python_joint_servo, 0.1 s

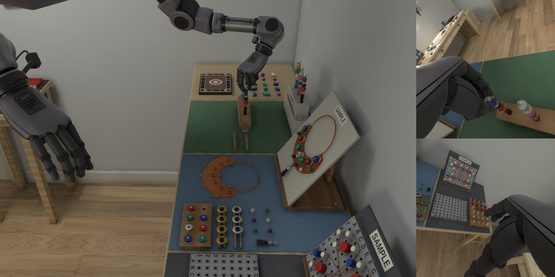R joints -17 71 133 38 -62 46, 430 -399 373, 0 0 -100, 100 0 0, 96, tips 15 -12 123, 26 105 124, 5 106 125, -16 106 122, -40 102 103. L joints 26 28 60 56 -111 -122, 429 433 159, 0 0 -100, 40 91 0, 7, tips 14 -35 125, 21 -59 126, 5 -57 126, -12 -42 56, -28 -40 50. Torso joints 783. Base. Camera 942 -742 777, -42 72 -55, 87 49 -1
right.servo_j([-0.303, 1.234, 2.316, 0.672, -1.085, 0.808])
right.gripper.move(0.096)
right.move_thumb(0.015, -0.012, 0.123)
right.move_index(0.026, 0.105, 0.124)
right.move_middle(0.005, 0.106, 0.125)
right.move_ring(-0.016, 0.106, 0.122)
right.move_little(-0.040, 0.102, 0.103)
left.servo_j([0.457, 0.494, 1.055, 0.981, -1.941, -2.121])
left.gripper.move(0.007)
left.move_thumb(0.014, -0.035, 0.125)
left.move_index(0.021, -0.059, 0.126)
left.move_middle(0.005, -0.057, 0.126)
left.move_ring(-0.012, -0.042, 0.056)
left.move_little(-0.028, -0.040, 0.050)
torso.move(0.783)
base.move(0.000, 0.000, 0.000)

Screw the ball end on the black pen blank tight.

left.servo_j([0.454, 0.496, 1.058, 0.986, -1.937, -2.114])
left.gripper.move(0.008)
left.move_thumb(0.014, -0.035, 0.124)
left.move_index(0.021, -0.059, 0.125)
left.move_middle(0.005, -0.057, 0.125)
